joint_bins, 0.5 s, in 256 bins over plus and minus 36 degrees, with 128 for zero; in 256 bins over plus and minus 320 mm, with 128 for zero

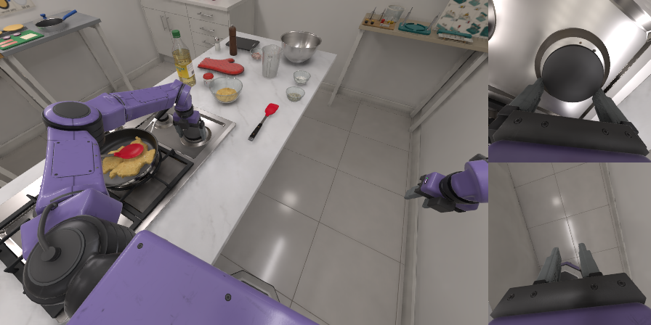R joints 115 67 61 111 58 82 32, 537 -320 1053, 32 -5 -95, -18 -98 -1, 36. L joints 97 60 60 68 79 82 -3, 555 486 943, 0 0 -100, 26 -97 0, 93. Torso joints 840. Base. Head 25 54. Camera 117 31 1546, 53 25 -81, 42 -91 0

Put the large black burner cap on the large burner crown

125 119 130 128 132 124 126 96 126 126 128 125 129 128 127 255 128 128 128 128 128 128
